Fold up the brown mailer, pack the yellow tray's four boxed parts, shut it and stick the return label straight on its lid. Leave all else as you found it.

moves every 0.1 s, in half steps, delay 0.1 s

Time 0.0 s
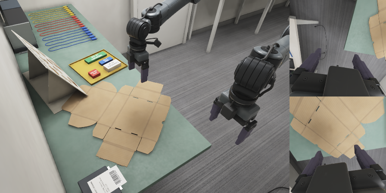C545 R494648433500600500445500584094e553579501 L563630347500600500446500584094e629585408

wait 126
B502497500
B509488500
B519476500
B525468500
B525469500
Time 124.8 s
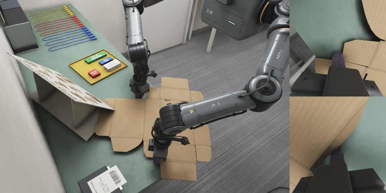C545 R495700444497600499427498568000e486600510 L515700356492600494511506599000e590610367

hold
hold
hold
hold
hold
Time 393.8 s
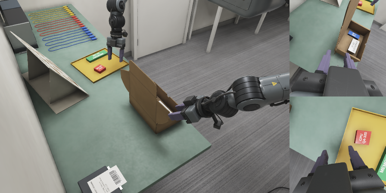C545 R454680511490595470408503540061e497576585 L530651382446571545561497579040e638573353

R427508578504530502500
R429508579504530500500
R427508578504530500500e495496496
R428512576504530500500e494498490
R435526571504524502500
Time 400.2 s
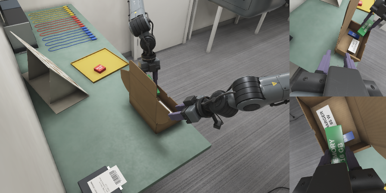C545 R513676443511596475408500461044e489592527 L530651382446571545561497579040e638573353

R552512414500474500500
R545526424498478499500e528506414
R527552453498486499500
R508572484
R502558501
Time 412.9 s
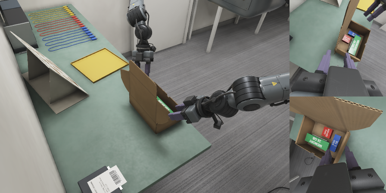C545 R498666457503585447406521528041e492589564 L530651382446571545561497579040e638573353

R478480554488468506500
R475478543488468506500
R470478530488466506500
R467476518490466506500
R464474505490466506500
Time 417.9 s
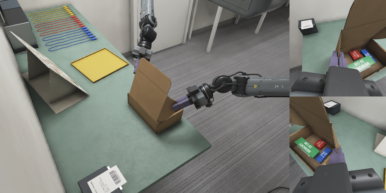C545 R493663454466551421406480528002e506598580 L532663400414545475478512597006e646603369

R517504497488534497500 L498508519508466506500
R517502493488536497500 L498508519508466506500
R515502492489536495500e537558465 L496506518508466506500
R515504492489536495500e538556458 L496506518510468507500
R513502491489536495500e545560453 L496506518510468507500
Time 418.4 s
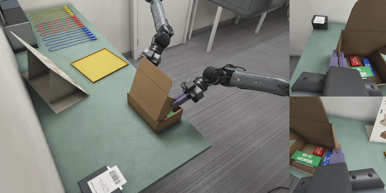C545 R497664452443545432420488559002e517613573 L530664404422542453449501586006e638620385

R514502489489536495500 L497506516508470506500e482554584
R512502488489534495500 L498504513505480503500
R511502490489534495500 L501504507
R513502486489536495500
R512504488488534497500e587548440 L502506501499500502500
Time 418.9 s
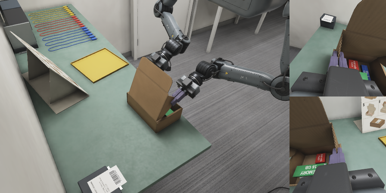C545 R500664449425542449444501583002e532628557 L530664406428542445439497579006e636628397

R514514498486520511500e589534476 L506514505491502514500e522508524
R515526510483504525500e565516503 L514526509482502524500e538516545
R515530516484498534500e552510507 L516532512479504530500e538518556
R512530512484498532500e545510495 L514532511477504529500e530518559
R512528508484498532500e539510483 L514532507477504529500e520518565
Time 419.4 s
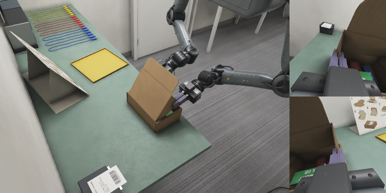C545 R504670451417516447447503584002e550634555 L533670408420517442441497581006e643631408

R509528509485496531522e543510476 L514530509478504527500e511516565
R508518506493498519500e532506484 L510520507486504515500e504510542
hold
L502504501499500502500
hold
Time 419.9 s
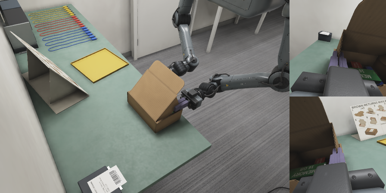C545 R505674452417499445445501583012e556635552 L535674408418499443443498582006e644634417

hold
R500500500 L502502501
hold
R505500504500500500526
R532498526503498499500e526496533
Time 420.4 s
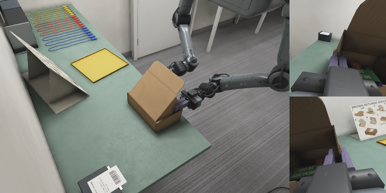C545 R505674452417500445445501583038e556635552 L535674409418499443443498582006e644634418

R554496550505494498500e532488562
R528486558512486499500
R483474549520478501525
R460468541524474501500
R465466532525474499500
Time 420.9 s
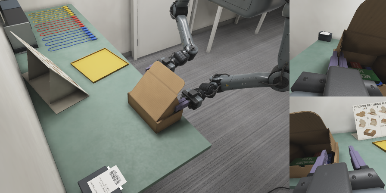C545 R507668466428511432431488571075e549627575 L535674409418499443443498582006e644634418

R470462521523474498500
R473458514523474498500
R477456507523474498500
R481458502523472498500
R488460497523472498500
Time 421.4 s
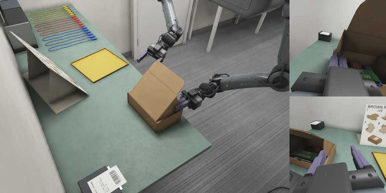C545 R501658469445527421417477550075e528608591 L535674409418499443443499582006e644634418

R495462493523472498500
R499464488521472499500
R502468487521472499500
R506470483521472499500
R510470480521470497500
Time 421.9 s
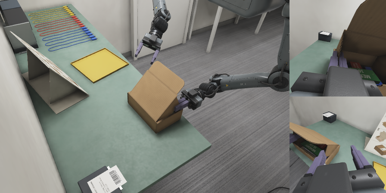C545 R502648465469546417406470518075e515592595 L535674409418499443443498582006e644634418

R514472480521470497500
R514474480521470499500
R515474478521470499500
R516474476521470497500
R519476474521470497500
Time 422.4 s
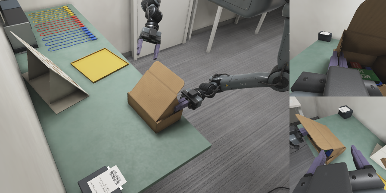C545 R505641460491561421405470488075e505585590 L535674409418499443443499582006e644634418

R521478466521472497500e451506436
R528484447521474499500e445518407
R536490429521476499500
R543496416518480500500
R544500413515484501500
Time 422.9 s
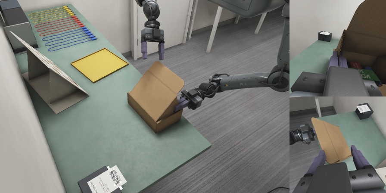C545 R514637444508574434411476462075e492591563 L535674409418499443443499582006e644634418

R544502413515484501500
R542502412516484499500
R542500412515484501500
R540500417513486500500
R524500450509492500500
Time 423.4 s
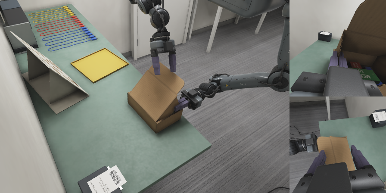C545 R527637418517583447418482445075e490592525 L535674409418499443443499582006e644634418

R509500486
hold
hold
R498524504503496493500
R499548511508494488500
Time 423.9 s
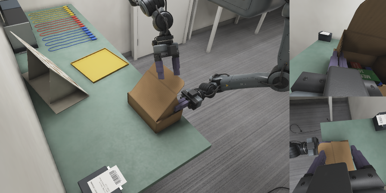C545 R527639418520584449419485444075e490592522 L535674409418499443443499582006e644634418

R509552518507496490500
R520548518503498495500
R521550517
R517554515
R505558507502500501500
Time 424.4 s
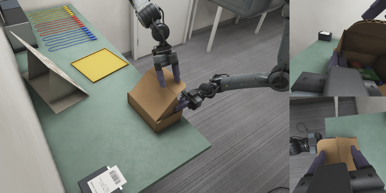C545 R531654422525584452419491442075e493598526 L535675409418499443443499582006e644634418

R492558498
R483552490504500495500
R478544485507500490500
R478534485512500484500
R481522489517500479500 L500498500500500500510
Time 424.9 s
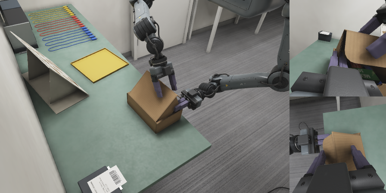C545 R527664419533585458419502441075e496601522 L535674409418500443443498582006e644634418

R496504498e497488479
R509496509500500500500 L509500504
R513494511498500504500 L542500524501502498500e543494516
L571502536504504495500e580486527
L566500510514508489500e583474484
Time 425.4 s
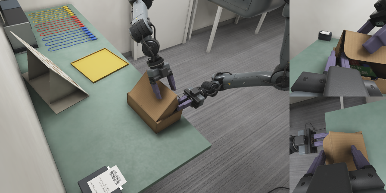C545 R528663420536585461419507441076e495599520 L543674413417502444444498583016e653632421

L540494473523514484500
L523492451527516482500
L521494452527516480500
L515496456527516480500
L507496459527516482500
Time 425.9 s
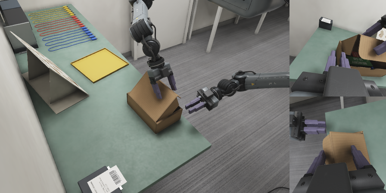C545 R528664420536585461419507441076e495599520 L551673403413529460455485588016e668618398

L492500461528518483500
L481506462529518481500
L468510465527516480500
L457512470527516480500
L452514470527518480500
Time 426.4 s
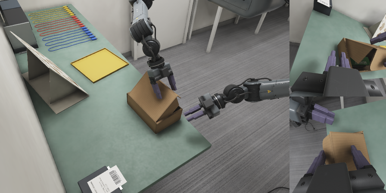C545 R528664420536585461419507441076e495599520 L543675392417554487465467588016e666604378

L450516469527518480500
L449516471527516480500
L447514472527516480500
L449514471528518478500
L451514472528518478500
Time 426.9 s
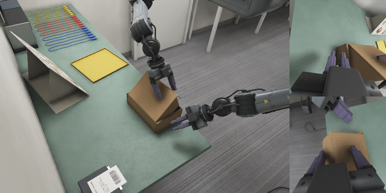C545 R528664420536585461419507441076e495599520 L530679384427567513471452583016e651602369

L450514476528518478500e408504484
L448516484527518480500e393500486
L442516501527516480500e383502499
L437520525527516480500e371506514
L432522554524514483500
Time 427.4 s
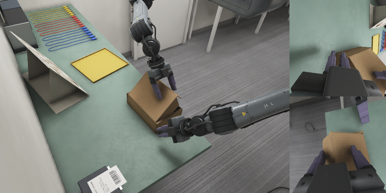C545 R528664420536585461419507441076e495599520 L512683384445571545473435571016e621603368

L435524571519512485500
L446526576516510485500
L458520569514508489500
L489512550508506493500
R500504500 L516504527
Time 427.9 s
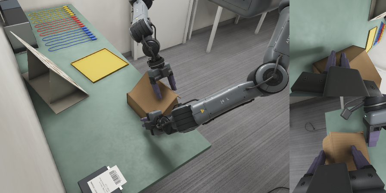C545 R528663420536585461419507441076e495599520 L501688401456569557472429564016e596605378

R497516496498500504500 L520504510
R494528495494500508500
R496532498488500516500
R503532504485500522500
R505530504483500525500
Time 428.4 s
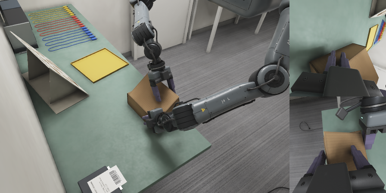C545 R528670420526585453420492441076e497603524 L504688402456569557471429564016e599606377

R505530504483500525500
R506528505484500524500
R506524505485500522500
R511516510
R516508512500502500518
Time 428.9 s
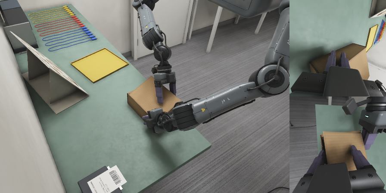C545 R530675421512582443423472443076e500608533 L504688402456569557471429564016e599606377

R511508510
hold
R506506505
hold
hold
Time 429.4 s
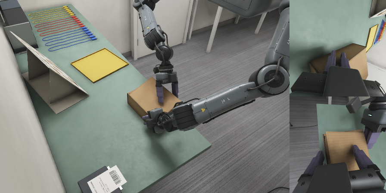C545 R531676422513582444422473444094e500608534 L504688402456569557471429564016e599606377

L502500501
hold
R500500500
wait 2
R502510501499500502500
R505520504
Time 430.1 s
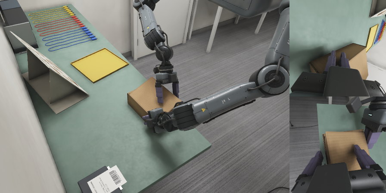C545 R531676422513582444422473443094e500608534 L504688402456570557471429564016e599606377

R506526505499500502500
R506530505
R505526504502500496500
R503522504 L501498494
R503514504504500497500 L506488461
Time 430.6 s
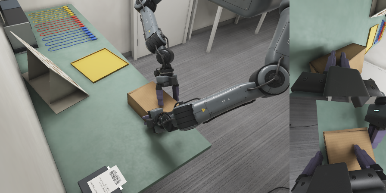C545 R532682423512581443422472444094e502610535 L504688402456569557471429564016e599606377

R500502504504500497460 L514476425
R493472510504500497460 L530464415
R481444522504500495460e473470514 L545460424502498501500
R461452539505500494500e467464526 L543460430503492504500
R445472554508500493460 L532466433502484505514
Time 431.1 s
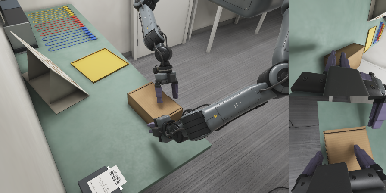C545 R527675428515583446421477443072e498605538 L513679381454569556470428563016e607600368

R438484564510500489462 L514478451504476506500
R437486563510500489500 L496490467506470510500e555512496
R437486563509500491500 L486496473507466512500e554518504
R437486563509500491500 L483498474506466512500
R437486563509500491500 L484500479506466512500
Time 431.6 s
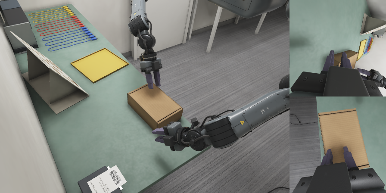C545 R511670443521585452420488442034e492596550 L513675371436562545462423551030e622603367

R437486563509500491500 L481500480505464513500
R437486563510500489500 L481502480505464513500
R442486556509500491500 L483502481506466512500
R464490534504500495500 L481500480506466512500
L481500480505466513500
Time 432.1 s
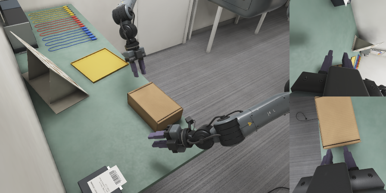C545 R494666459529587459419499442034e490589558 L507675365417551521457416532030e631611374

R502502501 L486504478506466512500
L485502480506466512500
L484500479504464511500
L484502479504464511500
L485502480505466513500
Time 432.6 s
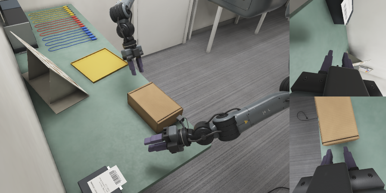C545 R494667460529587459419499441034e490589558 L504676360409542497458411515030e634620385

L485502480505466513500
L486500478506466512500e485526541
L484500477506466512500e478524541
L484502477506464512500e471524546
L484504477506464512500
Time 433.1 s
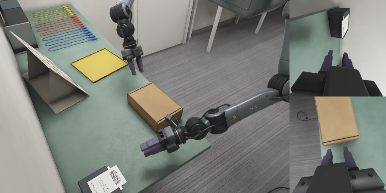C545 R494667459529587459419499441034e490589558 L499676353411532466468405496030e629628397

L481504475504466511500
L473506469504468511500
L456512459505474509500
L442516454502482505500
L459508469501490503500
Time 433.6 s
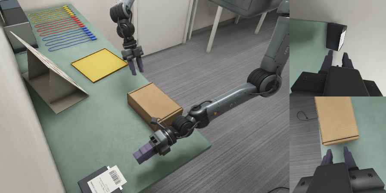C545 R494667460529587459419499441034e490589558 L491679344420526446478403486030e608628406

L486502491
R504502500501500498500
hold
R498498499
hold
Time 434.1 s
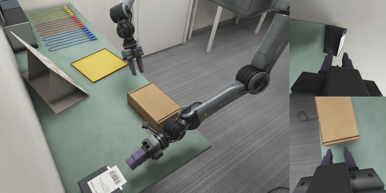C545 R494667459529587460419500441034e489589557 L488680341421526444479403485030e605628406

hold
L489500490
L476500480
L467498475500502500500
L470500475
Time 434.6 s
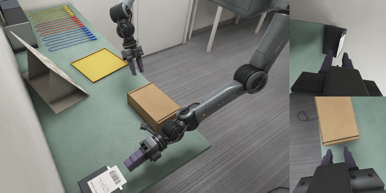C545 R494666459529587460419500441034e489589558 L484680339421526444479403485030e599624404

L473502474
L473502478
L484500488
hold
hold
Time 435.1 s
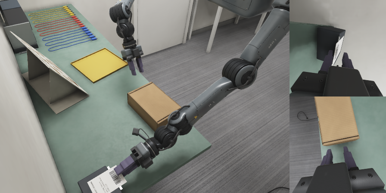C545 R494666459529587460419500441034e489589558 L478680333421526445479403485030e588618402

L500500500498500499470
hold
hold
hold
hold
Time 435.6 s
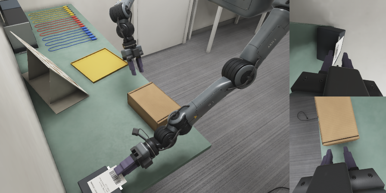C545 R494667459529587460419500441034e489589558 L478680333421526444479403486008e588618402

hold
L500498500
L499484497
L499470497
L502460501
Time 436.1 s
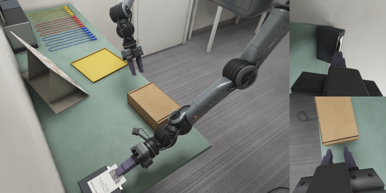C545 R494666460529587460419500441034e489589558 L478677333421526445479403486000e591620402

L505456503e548520488
L510452507e549518486
L514452509
L508470506
hold
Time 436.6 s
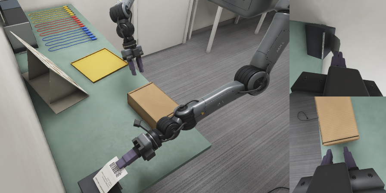C545 R494666459529587460419500441034e489589558 L480665335421526444478403486000e603624400

L498498499
hold
L505496504
L531480524
L556466545
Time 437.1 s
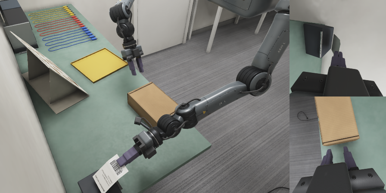C545 R494666459529587460419500441034e489589558 L481664336421526444479403486000e607626400

L560476569
L548488585e567524532
L535498592e553520537
L533504593500498500500e541518544
L534506596e537516549
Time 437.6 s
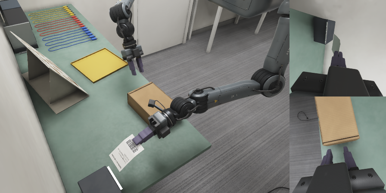C545 R494666459529587460419500441034e489589558 L496659360421526444478403485000e625633410

L534504596e536514550
L533504593499498502500e533512551
L534506592e529510551
L533506593500498500500e528508553
L533504593e525506554
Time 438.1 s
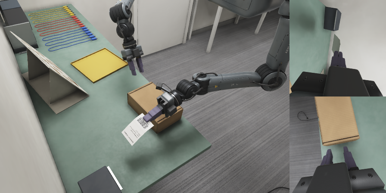C545 R494667460529587460419500441034e489589557 L504661384422526443479403485000e634636424

L533504593e525504554
L533504593e524500556
L535504594500498500500e521498557
L535506594e520496556
L533504593499498502500e520494556
